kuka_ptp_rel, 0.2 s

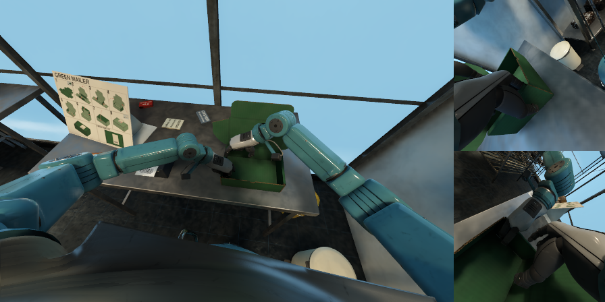R joints 51 12 -55 83 65 -69 -46, 463 35 105, 14 4 -99, -7 100 3, 47, tips 11 2 123, 21 96 126, 4 33 71. L joints 45 40 -70 103 63 -48 -36, 410 87 33, 21 1 -98, -7 100 0, 4, tips 16 -37 125, 21 -56 125, 5 -56 122. Torso joints 407. Base. Head 11 53. Camera 110 14 595, 59 11 -80, 19 -98 0

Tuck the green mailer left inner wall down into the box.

R: PTP_REL {A1 0.90, A2 -4.21, A3 -1.12, A4 -4.34, A5 -1.98, A6 1.96, A7 -0.15}
R: GRIP(46.8)
L: PTP_REL {A1 0.02, A2 -0.10, A3 -0.02, A4 0.02, A5 -0.15, A6 -0.09, A7 0.15}
L: GRIP(0.0)
